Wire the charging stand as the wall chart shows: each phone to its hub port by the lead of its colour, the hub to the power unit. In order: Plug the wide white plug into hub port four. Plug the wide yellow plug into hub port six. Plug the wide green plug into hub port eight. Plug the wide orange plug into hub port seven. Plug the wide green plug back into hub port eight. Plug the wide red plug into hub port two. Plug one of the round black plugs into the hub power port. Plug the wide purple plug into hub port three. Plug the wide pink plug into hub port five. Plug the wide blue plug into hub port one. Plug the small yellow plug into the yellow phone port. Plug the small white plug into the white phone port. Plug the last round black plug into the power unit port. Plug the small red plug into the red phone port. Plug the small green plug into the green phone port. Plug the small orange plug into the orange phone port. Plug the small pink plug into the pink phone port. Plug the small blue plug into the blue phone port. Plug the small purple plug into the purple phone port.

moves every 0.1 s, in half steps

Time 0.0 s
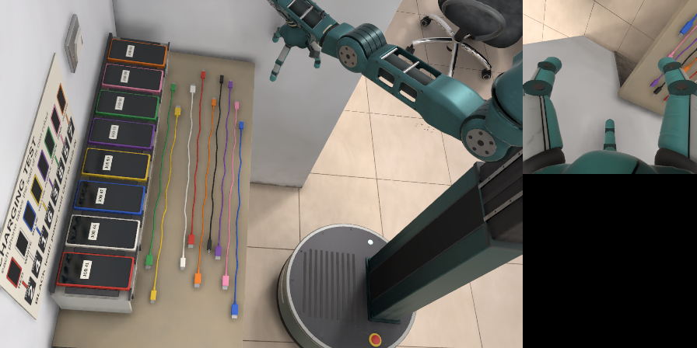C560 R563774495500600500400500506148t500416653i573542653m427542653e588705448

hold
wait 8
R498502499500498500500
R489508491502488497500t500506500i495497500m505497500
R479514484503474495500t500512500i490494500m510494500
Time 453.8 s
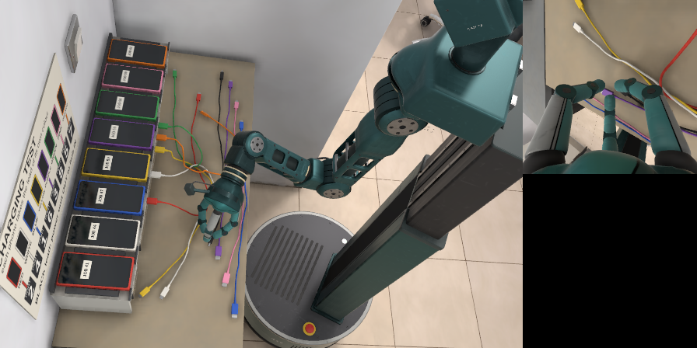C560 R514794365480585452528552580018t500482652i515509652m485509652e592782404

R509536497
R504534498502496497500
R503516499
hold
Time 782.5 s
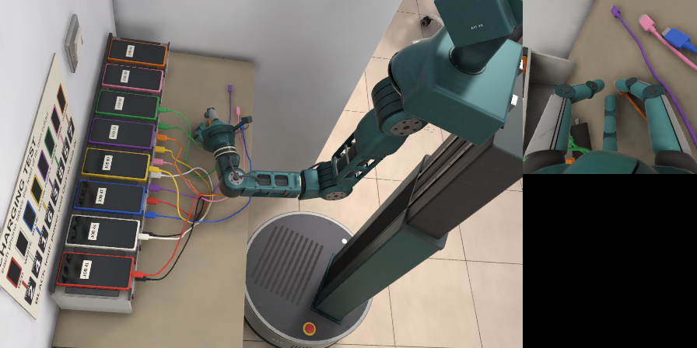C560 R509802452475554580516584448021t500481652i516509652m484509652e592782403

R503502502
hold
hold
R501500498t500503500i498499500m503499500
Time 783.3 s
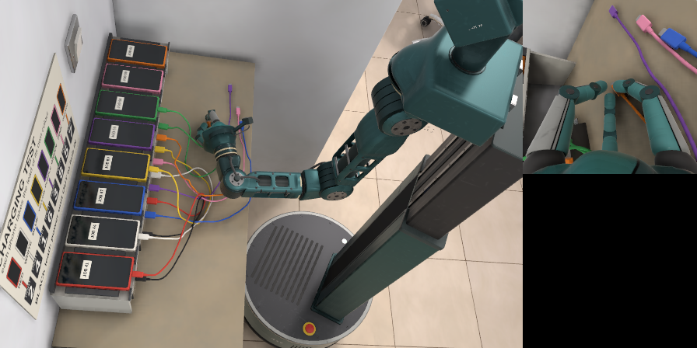C560 R510802452475554580516584448013t500486652i513507652m487507652e593782403

R501504498t500504498i495497497m506497497
R501502498
R503502499t500503499i497498499
hold
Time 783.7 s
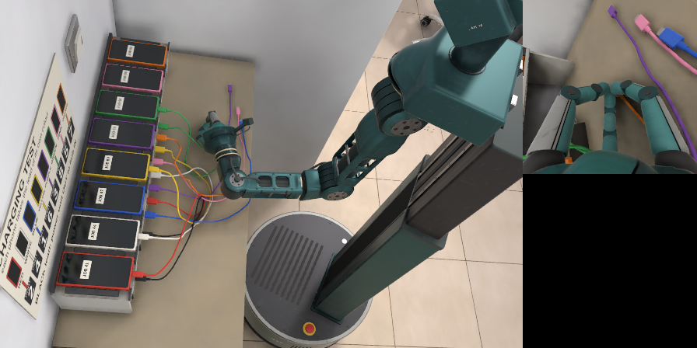C560 R510803452475554580516584449003t500490651i508505650m492505650e593782403

R503504499
hold
R502502501500502500500t500497502i503502503m497502503
R502502501i504503503
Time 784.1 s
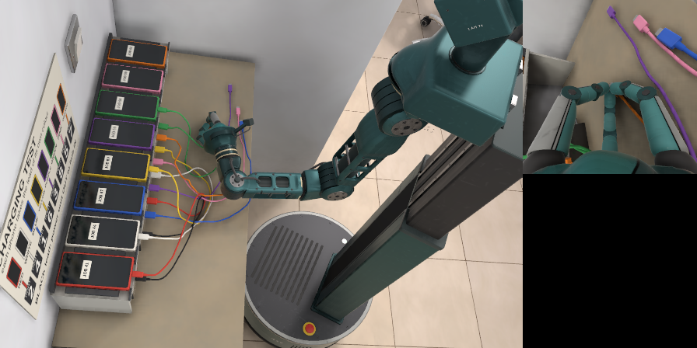C560 R510803452475554581516584449005t500489652i509505651m490506652e593782403

Ri505503504m497502503
hold
Ri505503502
Rm501500499
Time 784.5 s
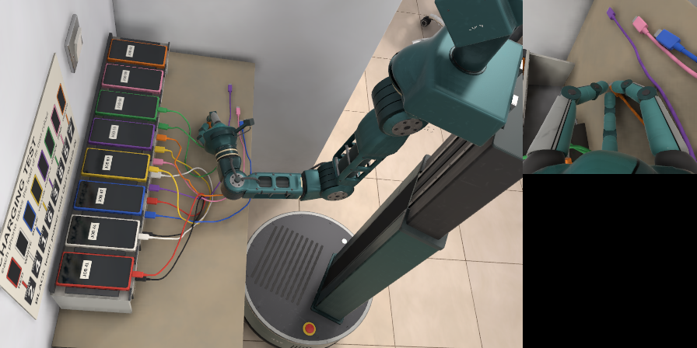C560 R511803452475554581516584449010t500488653i512507653m488507654e593782402

hold
R497500501
hold
R496500500i499500500
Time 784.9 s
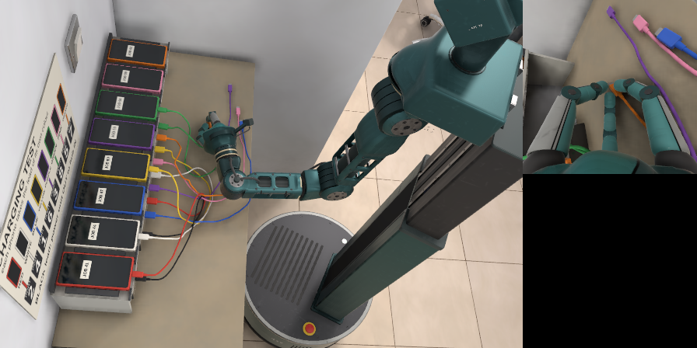C560 R510803452475554581516584448011t500488653i514508654m489506653e593782402

R496500500i498499500
R496500500i497498499
hold
R498502499
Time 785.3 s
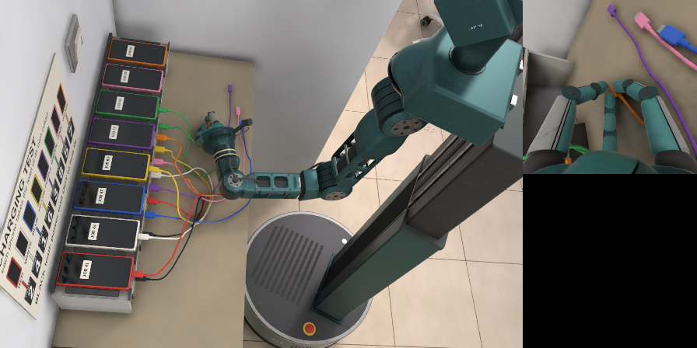C560 R509803452475554581516584448010t500488653i512507653m488507653e592782402

Ri498499499
Ri498499499
Ri497499499
Rm501499500
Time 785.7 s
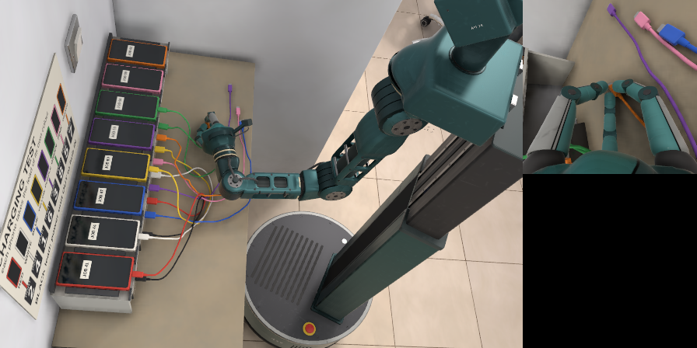C560 R509803452475554581516584448010t500488653i512507653m488507653e592782402

Ri497499499
hold
Rt500499500i498499498
Rt500496500i501501498m499501499
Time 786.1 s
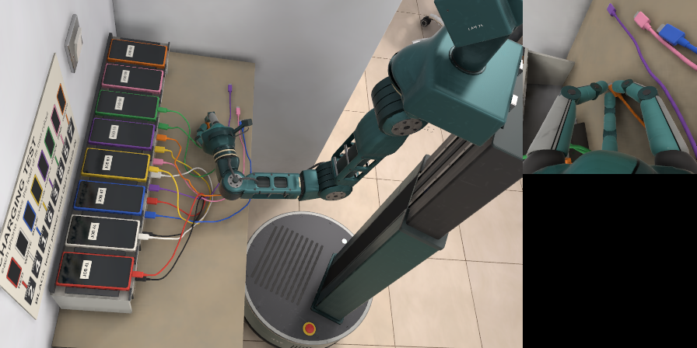C560 R509803452475554581516584448010t500487653i511507653m488507653e592782402

R501500503
R502500504i502501499m498501499
R503502502
R502502501i501501501
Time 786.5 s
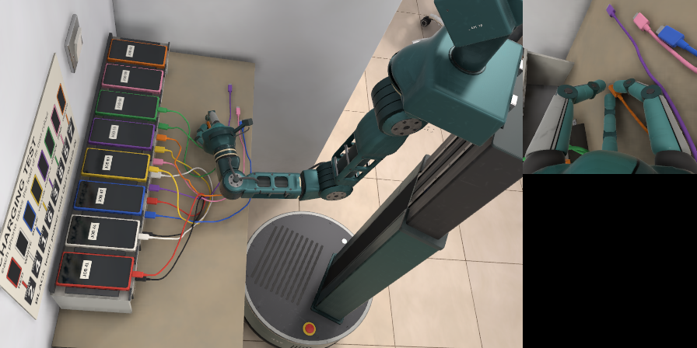C560 R510804452475554580516584448015t500484653i513508651m486508652e592782402

R502504501
hold
hold
R502500497500496500500
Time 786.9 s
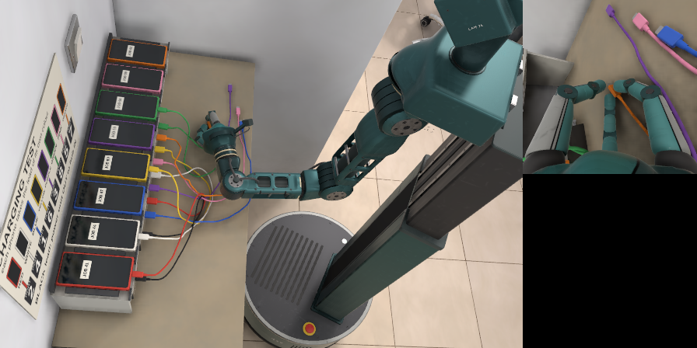C560 R510804452475554581516584449015t500484653i513508652m486508652e593782403

R503498495500494500500i501500501m500500501
R504498493
R503500495
R502502497
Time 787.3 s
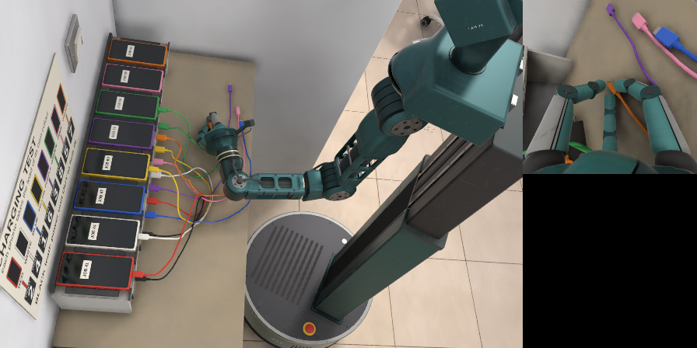C560 R511804451473554580517584449016t500484653i514508653m486508653e595782403

R500504500
R500506500
R500506500
R500506500m499500500
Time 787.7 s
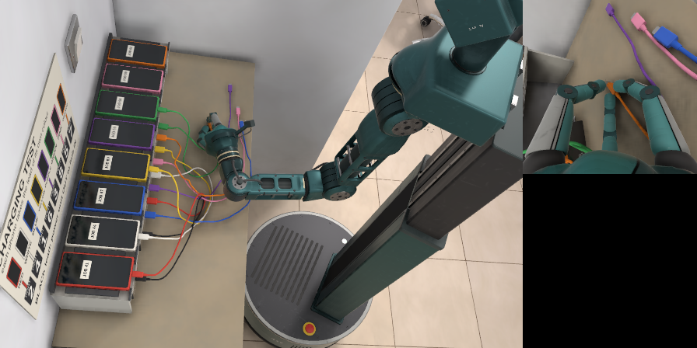C560 R511804451473553580517585449014t500484653i513508652m487508653e595782403

hold
hold
R500508500t500506500i496498500m504498500
hold
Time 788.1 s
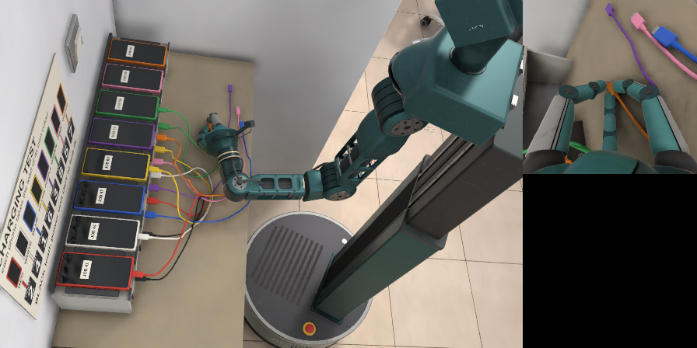C560 R511804451473553580517585449010t500486653i511506652m489506652e595782403

R499508502
R499508502t500504498i496498498m505497498
R499510502t500507496i490494495m510494495
Rt500509495i487493493m513493493
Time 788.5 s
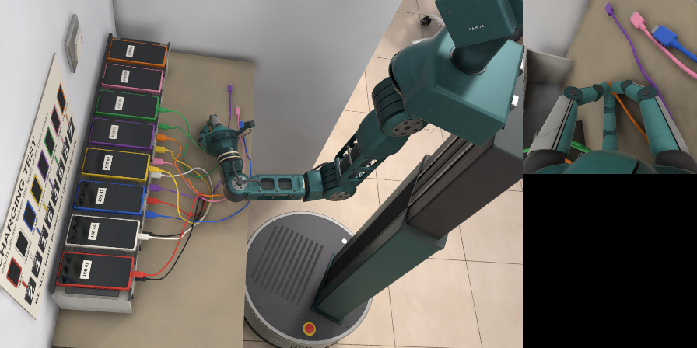C560 R511804451473553580516585449003t500493650i510506652m490506652e595782403

R499510502i487492493m513492493
Rt500506497i486492492m514492492
Ri487492492m513492492
Rt500504498i488493493
Rt500503498m512493493
Rt500503499i489494494m511493494
R499506502t500502499
R499504502m511494494
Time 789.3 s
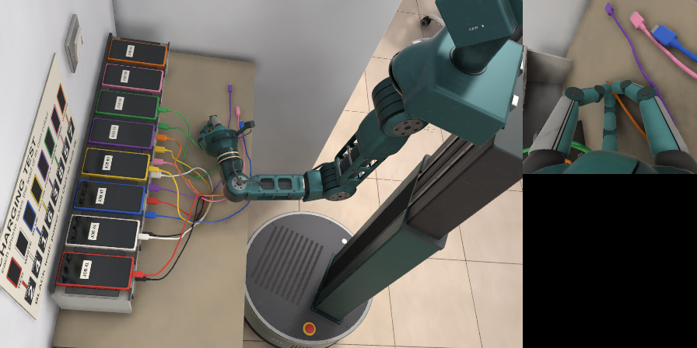C560 R511804451473553580517585449001t500495650i509505652m491505652e595782403

R499500502
R499496502i490494495m510494495
R501492503t500502499i491495495m509495495
R502488501t500501499
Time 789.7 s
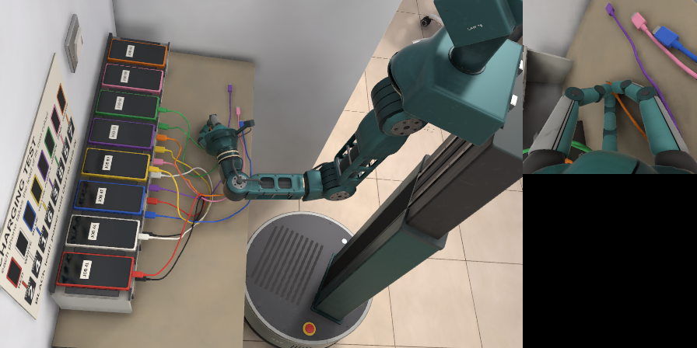C560 R511804451473554580517584449002t500495650i510506652m490506653e595782403

R500482500i491495495
R500476500t500501500
R500482500
hold
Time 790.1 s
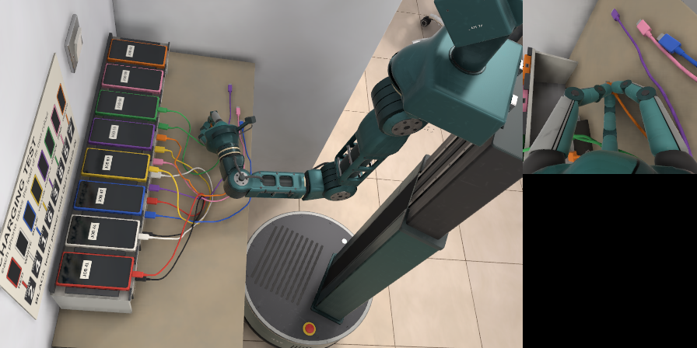C560 R511800451473554580517584449002t500495650i510506652m490506653e595782403

hold
Ri492495496m508495496
Rm509495495
Rt500505497i487492492m513492492
R500498500t500506496i484491490m516491490
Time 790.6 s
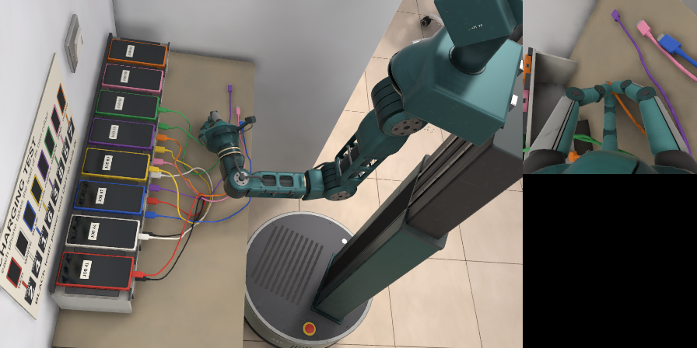C560 R511800451473554580517584449002t500495650i510506653m490506653e595782403

R500496500t500506496
R500496500t500505497i484491490
R500496500m516491490
R500496500
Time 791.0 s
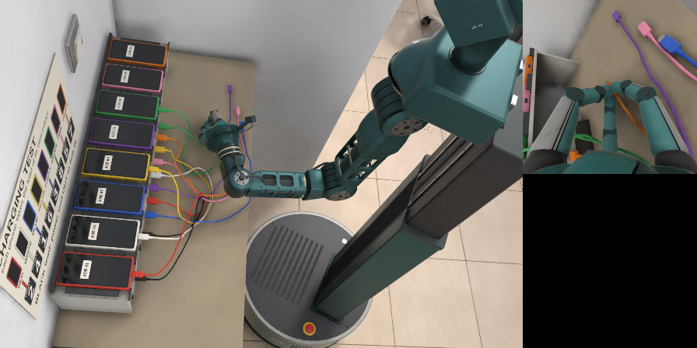C560 R511799451473554580517584449000t500496649i509505652m491505652e595782403

Rt500504498
hold
hold
R499476502
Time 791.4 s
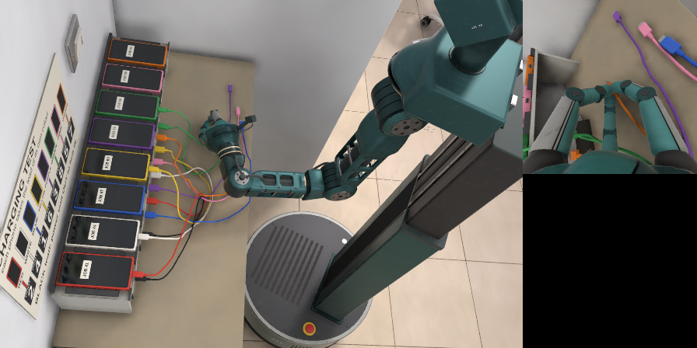C560 R511799451473554580517584449000t500496649i509505652m491505652e595782403

R499454509499498502500
R503460535499496513500
R508480562496494524500
R506490575495490530500i483491490
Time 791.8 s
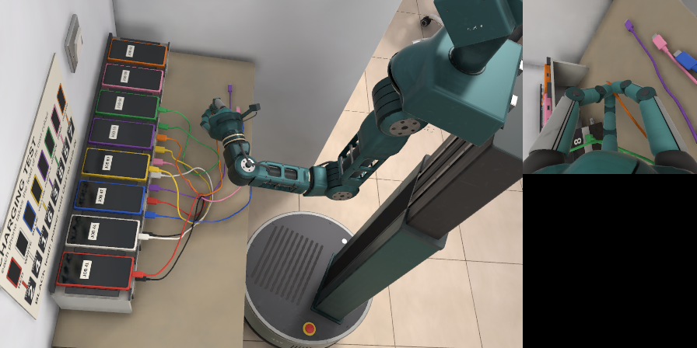C560 R511791458466553578511585448000t500496649i509505652m491505652e598782403

R501490577493486533500i483491490
R495486571491480540500i483491490
R489482565487474546500i484492490m516492490
R485482550481468547500i484492490m516492490
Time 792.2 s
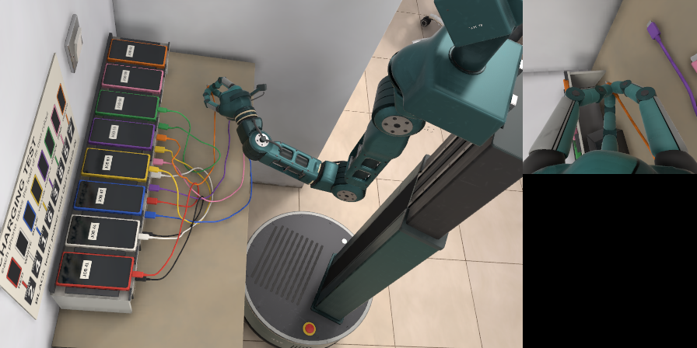C560 R509788473442545568495581442000t500496649i509505652m491505652e604782403

R479480536480462546500i484492490m516492490
R477478525476460544500i483492490m517492490
R476480518474460540500i483492490m517492490
R484484511482472529500i483492490m516492490
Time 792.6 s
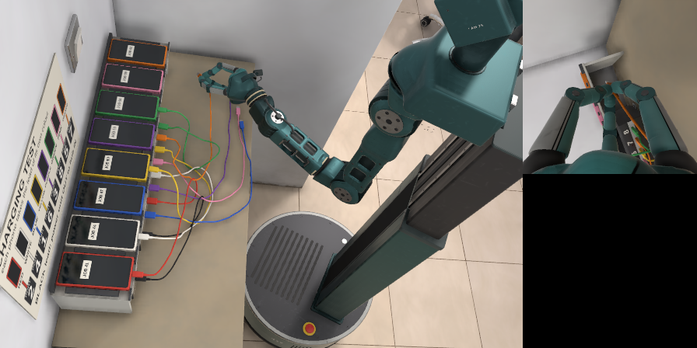C560 R504784478414531540490567426000t500496649i509505652m491505652e604782402

R492492505490484515500i483492490m517492490
R494494501493490507500i483492490m517492490
R494494501493492507500i483492490m517492490
R494494501493492507500t500503498i483492489m517492489
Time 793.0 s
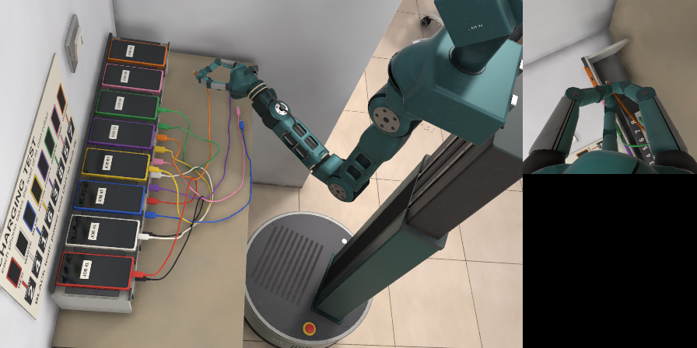C560 R502782479408526529492561421000t500496649i509505652m491505652e602782404

R494496501493490507500i483492489m517492489
R494494501495490508500i483492489m517492489
R496490502495490508500i483492490m517492490
R494492501492488509500i483492490m517492490
